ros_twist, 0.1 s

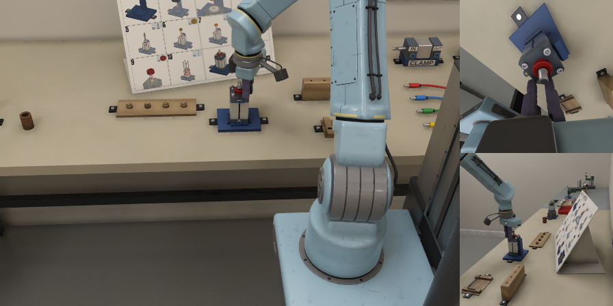R 220 -429 109, 0 0 -100, -41 -91 0, 12. Camera 323 706 901, -4 -75 -66, -100 5 1

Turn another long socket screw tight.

twist: {linear: {x: 0.006, y: -0.003, z: 0.001}, angular: {x: 0.01, y: 0.05, z: -1.26}}
gripper: {position: 0.000}
